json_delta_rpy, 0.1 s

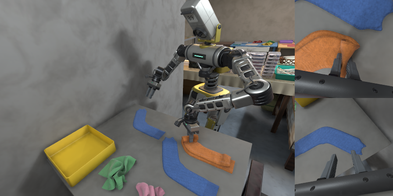R 423 -176 144, 57 5 -82, 9 -100 0, 36. L 386 251 26, 2 7 -100, -31 -95 -8, 13. Base. Camera 850 722 637, -37 -81 -45, -89 46 -8

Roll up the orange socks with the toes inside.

{"left": {"position": {"x": 0.7, "y": 3.9, "z": 3.9}, "rotation": {"roll": -2.5, "pitch": 0.8, "yaw": 1.7}}}
